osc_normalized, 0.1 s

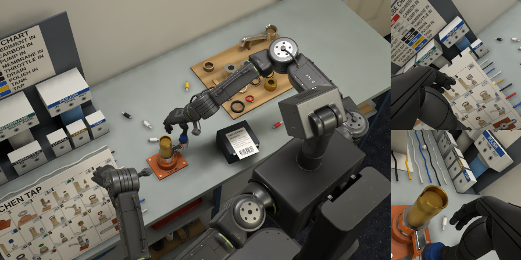R 509 90 135, 0 0 -100, 84 54 0, 35, tips 13 16 105, 20 64 106, 6 63 105, -8 34 55, -18 32 50. L 395 411 301, 0 0 -100, -100 0 0, 81, tips 13 10 103, 18 -89 104, 3 -90 105, -11 -90 102, -24 -88 86. Base. Camera -259 667 1597, 42 -36 -83, -65 -76 1

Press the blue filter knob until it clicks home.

[-0.002, 0.000, -0.007, 0.000, 0.000, 0.000, 0.13, 0.000, 0.000, 0.000, 0.000, 0.000, 0.000, 0.000, 0.000, 0.000, 0.000, 0.000, 0.000, 0.000, 0.000, 0.000, -0.002, -0.002, 0.002, 0.000, 0.000, 0.000, -1.00, 0.000, 0.000, 0.000, 0.000, 0.000, 0.000, 0.000, 0.000, 0.000, 0.000, 0.000, 0.000, 0.000, 0.000, 0.000, 0.000, 0.000, 0.000]
